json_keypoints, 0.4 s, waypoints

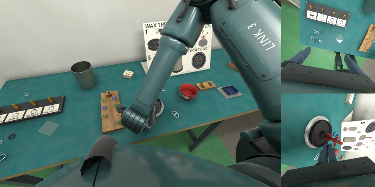R 388 -147 79, 62 -48 -62, 71 0 71, 6. L 388 378 289, 0 0 -100, 0 -100 0, 110. Base. Head -15 48. Camera 105 -20 483, 64 -17 -75, -25 -97 0
{"right": {"points": [313.5, -89.4, 153.3, 378.9, -147.0, 69.9, 397.0, -147.0, 87.9]}, "left": {"points": [387.8, 378.4, 408.8, 387.9, 313.4, 288.8, 387.8, 443.4, 288.8]}, "base": [0.0, 0.0, 0.000], "head": [-0.257, 0.844]}

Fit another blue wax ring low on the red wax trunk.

{"right": {"points": [316.6, -89.3, 149.5, 381.8, -146.9, 65.8, 400.3, -146.9, 84.2]}, "base": [-0.1, -0.1, 0.000]}
